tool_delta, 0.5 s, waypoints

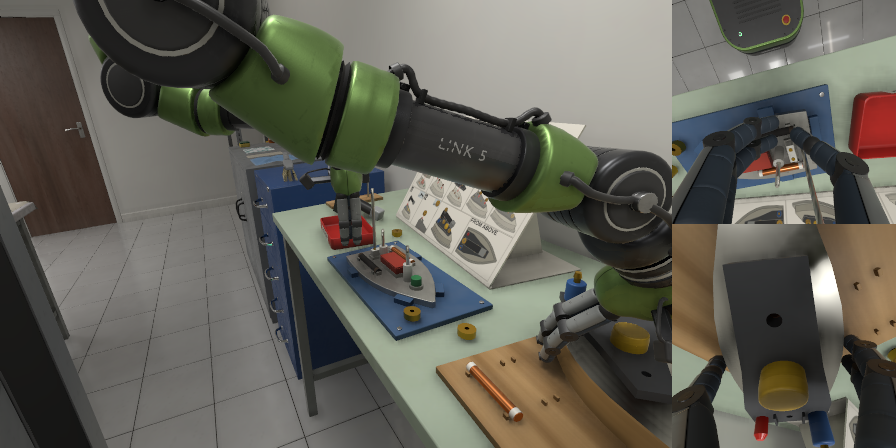R 301 308 335, 10 95 29, -95 -1 32, 126, tips 0 -73 145, 12 71 147, -12 71 146. L 8 262 644, 0 100 0, -2 0 100, 12, tips 0 15 145, 12 -14 147, -12 -14 147. Base. Camera 344, -3 35 94, 100 8 0

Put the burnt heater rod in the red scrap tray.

R499499497t500501501i500500500m500500500 L493471508501500500501t500500500i500500500m500500500 B500500500
